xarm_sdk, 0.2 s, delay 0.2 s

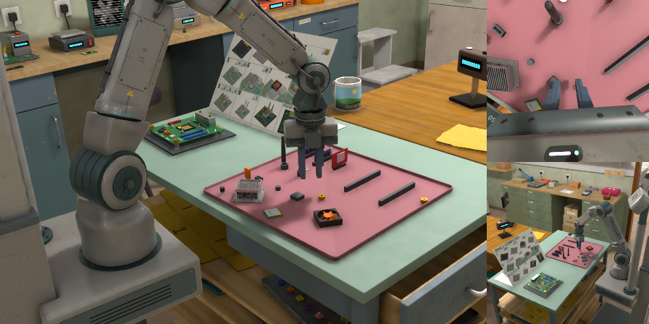R 493 -72 60, 0 0 -100, 85 -52 0, 25. Base. Camera -265 -983 626, 49 77 -41, 83 -56 -6
arm.set_servo_cartesian([493.0, -71.6, 60.2, -179.8, -0.1, 58.4])
arm.set_gripper_position(193)
base.move(0.0, 0.0, 0.0)

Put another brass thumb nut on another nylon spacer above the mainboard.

arm.set_servo_cartesian([500.4, -103.8, 39.6, -179.8, -0.1, 63.4])
base.move(0.1, 0.0, 0.0)
